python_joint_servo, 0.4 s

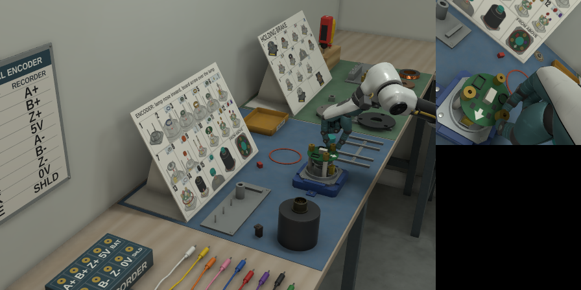R joints 13 11 102 -16 -89 45, 472 -362 110, 0 1 -100, 67 -75 -1, 3, tips 16 34 124, 15 60 126, 7 44 64, -10 42 57, -22 41 52. Torso joints 453. Base. Camera 1256 756 797, -33 -82 -46, -93 37 0
arm.servo_j([0.223, 0.193, 1.777, -0.271, -1.550, 0.788])
arm.gripper.move(0.003)
arm.move_thumb(0.016, 0.034, 0.124)
arm.move_index(0.015, 0.060, 0.126)
arm.move_middle(0.007, 0.044, 0.064)
arm.move_ring(-0.010, 0.042, 0.057)
arm.move_little(-0.022, 0.041, 0.052)
torso.move(0.453)
base.move(0.000, 0.000, 0.000)

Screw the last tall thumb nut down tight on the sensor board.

arm.servo_j([0.412, 0.064, 1.480, -0.612, -1.812, 1.357])
arm.gripper.move(0.000)
arm.move_thumb(0.017, 0.049, 0.119)
arm.move_index(0.019, 0.041, 0.119)
arm.move_ring(-0.010, 0.042, 0.056)
arm.move_little(-0.021, 0.041, 0.052)
